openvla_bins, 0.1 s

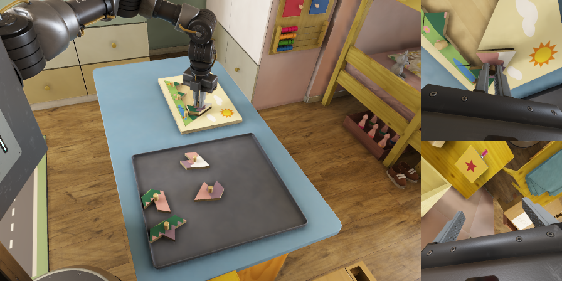R -119 386 94, -7 71 70, 9 -69 72, 110. L -43 -136 1108, -7 72 69, 90 34 -26, 11. Base. Camera 731, 6 -71 -70

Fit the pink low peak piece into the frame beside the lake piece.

128 128 128 128 128 128 255 128 129 130 128 128 128 1 128 128 128
